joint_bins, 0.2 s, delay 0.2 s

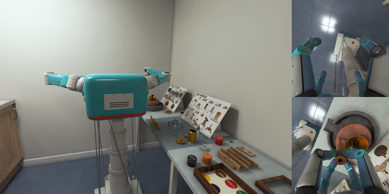R joints 72 69 -55 81 91 -101 134, 513 -411 242, -1 -1 -100, -29 -96 1, 17, tips 0 -15 122, 15 0 122, 0 16 122, -16 0 122. L joints 75 62 -69 133 -90 88 54, 331 201 170, 1 0 -100, 85 -52 1, 106, tips 0 60 123, 60 0 123, 0 -59 123, -60 0 123. Torso joints 478. Base. Camera -1020 111 532, 92 -30 -23, -31 -95 2

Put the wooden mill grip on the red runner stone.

126 127 128 128 127 130 128 5 128 128 128 128 128 128 128 128 128 128 128 128 128 128 128 128 128 128 128 215 128 128 128 128 128 128 128 128 128 128 128 128 128 128 128 128
